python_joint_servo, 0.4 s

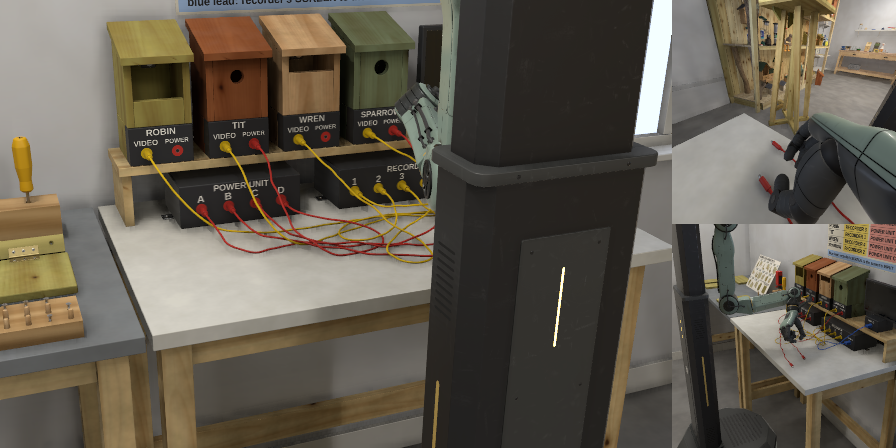R joints 17 -7 108 -48 -110 141, 328 -265 78, 19 -49 -85, -94 -35 -1, 13, tips 22 34 129, 23 79 130, 8 52 89, -13 48 80. Torso joints 734. Base. Camera -967 624 630, 86 -35 -36, -38 -93 1
arm.servo_j([0.291, -0.126, 1.878, -0.831, -1.922, 2.454])
arm.gripper.move(0.013)
arm.move_thumb(0.022, 0.034, 0.129)
arm.move_index(0.023, 0.079, 0.130)
arm.move_middle(0.008, 0.052, 0.089)
arm.move_ring(-0.013, 0.048, 0.080)
torso.move(0.734)
base.move(0.000, 0.000, 0.000)

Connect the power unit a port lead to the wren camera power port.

arm.servo_j([0.332, -0.071, 1.678, -0.764, -1.940, 2.675])
arm.move_thumb(0.022, 0.033, 0.129)
arm.move_index(0.023, 0.079, 0.131)
arm.move_ring(-0.013, 0.048, 0.079)
base.move(0.000, 0.000, 0.001)
